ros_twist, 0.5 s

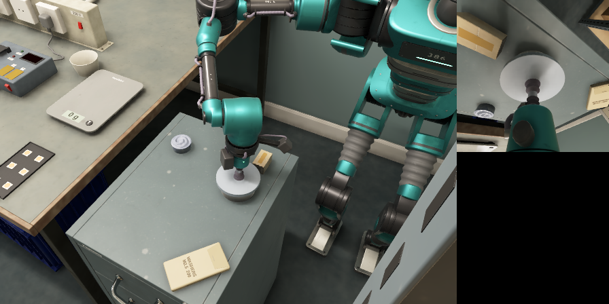R 429 -289 36, 7 -3 -100, 70 71 3, 40. Camera 893 -50 700, -58 -33 -74, -48 88 -1

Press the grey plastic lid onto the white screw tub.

twist: {linear: {x: 0.000, y: -0.001, z: -0.007}, angular: {x: 0.00, y: 0.00, z: 0.00}}
gripper: {position: 0.040}
